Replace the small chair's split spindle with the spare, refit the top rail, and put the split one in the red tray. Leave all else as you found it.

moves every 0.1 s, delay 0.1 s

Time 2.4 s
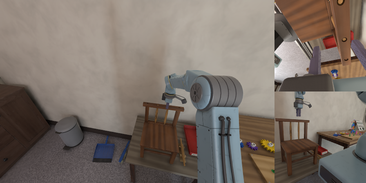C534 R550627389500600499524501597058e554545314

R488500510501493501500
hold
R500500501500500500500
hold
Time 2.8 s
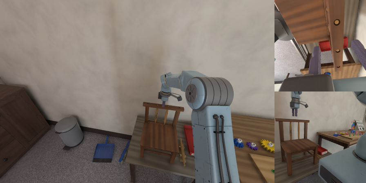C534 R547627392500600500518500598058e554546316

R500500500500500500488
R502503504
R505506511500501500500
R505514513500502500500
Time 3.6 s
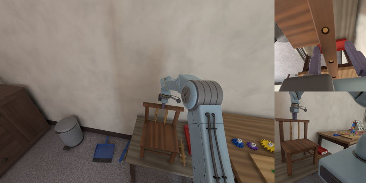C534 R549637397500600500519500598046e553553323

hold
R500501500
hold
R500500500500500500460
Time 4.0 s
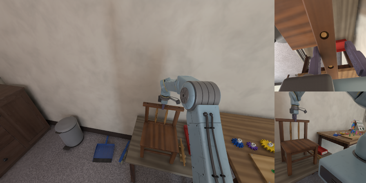C534 R549639398500600500520500598046e553554324

R500500500500500500460
R500500500500500500460
R500500500500500500466
hold
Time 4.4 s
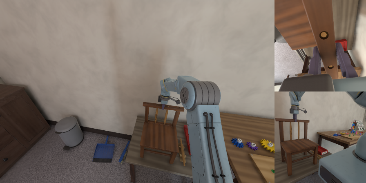C534 R549639398500600500520500598027e553554324

hold
hold
hold
R500488500
R499476499
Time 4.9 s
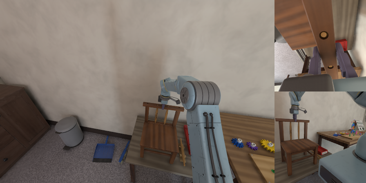C534 R549637398500600500519500598027e553553323

R496469494
R490471487
R479483474
R470497462
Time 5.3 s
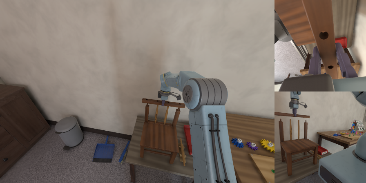C534 R544626392500600500520500598027e551546316

R466505456
R466507456
R468515459
R471525463
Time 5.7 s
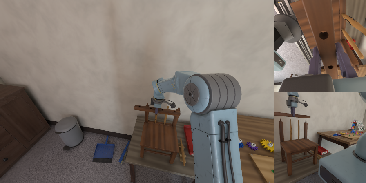C534 R530630373500600500520500598027e546538305

R475536468
R481544476
R487551483
R491552488
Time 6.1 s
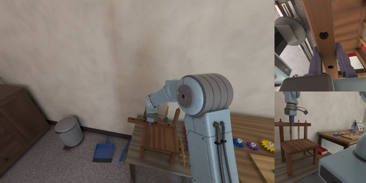C534 R521649362500600500519500598027e541541307

R493554490
R494553492
R496548494
R497541496
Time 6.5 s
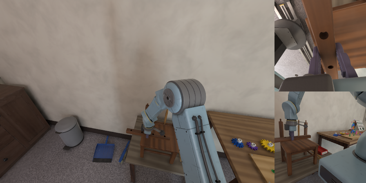C534 R519672358500600500519500598027e535552319

R498531497
R500521499
R500510500
hold
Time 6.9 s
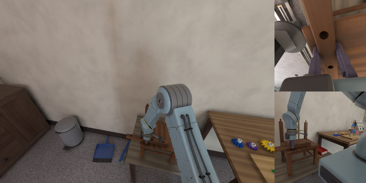C534 R518682357500600500520500598027e532558324

hold
hold
R500500500500500500516
hold
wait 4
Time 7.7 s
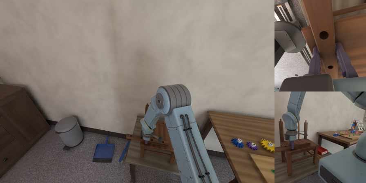C534 R518682357500600500520500598042e532558324

hold
hold
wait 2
R500488497501502501495
R499477496503504502500
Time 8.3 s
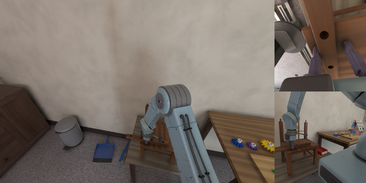C534 R518682357500600500520500598043e533557323

R500475501506508503500
R502480507509511505500
R505484512511513506500
R506488513511513506500
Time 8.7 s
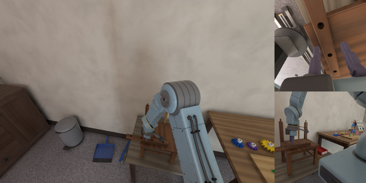C534 R519672358494599511533491594038e536549316

R505490514511514506500
R505489514511514505500
R505489514511513505500
R505490514511513506500
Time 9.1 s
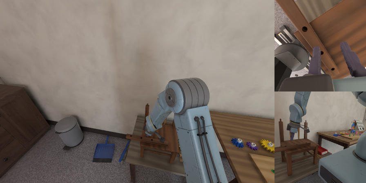C534 R521666365490594532555479581038e537546313

R506490514511514506500
R506490513511514506500
R506491513511513506500
R506492513511513506500e505500501
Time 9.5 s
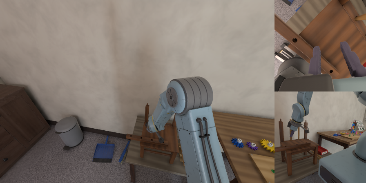C534 R524662371489587549572473564038e538545312

R506493513511513506500e505501502
R506493513511513506500e503502503
R506493513512512507500e502503504
R506494513512512507500e501504505
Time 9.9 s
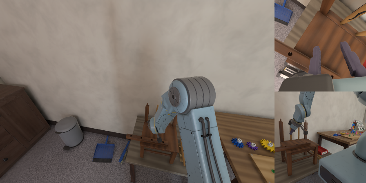C534 R526659376492577563584472546038e540545313

R506495513511512507500
R506495513511512508500
R507495513512513508500
R507496513512512507500
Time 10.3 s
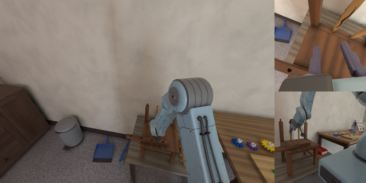C534 R529657382496565576594476525038e540548316

R506496513512512507500
R507496513511512508500
R507497512511512508500
R508497512512512508500
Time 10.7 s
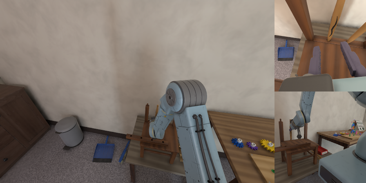C534 R532655388506549587599487501038e539552321

R507498512511512507500
R507498511510511507500
R505498509508509505500
R504498506506506503500
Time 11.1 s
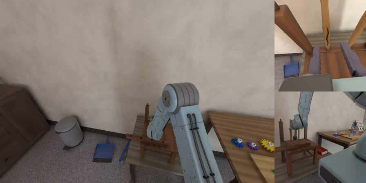C534 R535654393515538591599497485038e537557325

R502499503503503502500
R501500501501501501500
R500500500
hold
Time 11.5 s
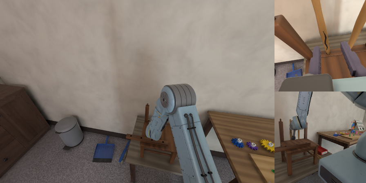C534 R535653394518534592598500481038e537558325

R500501501
R501506511
R503511521
R506512524
R508509520
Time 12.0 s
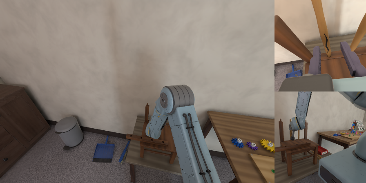C534 R537657401518534592598500481038e537563329

R505505512
hold
hold
R500499500
